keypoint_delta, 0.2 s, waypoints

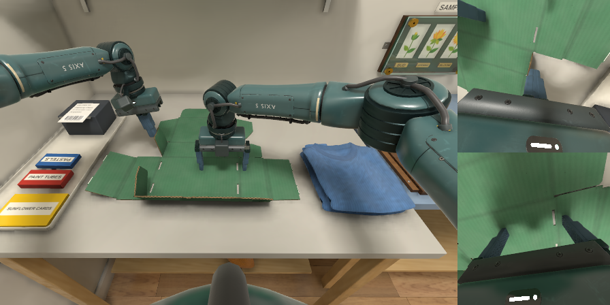R -16 420 413, 0 100 2, 100 0 -1, 110. L -221 360 490, 16 99 -1, -99 16 1, 0. Base. Head 0 42. Camera 435, 0 67 74, 100 0 0

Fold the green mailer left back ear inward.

R501519498494498494503501497 L531507500505500501505500501 B500500500
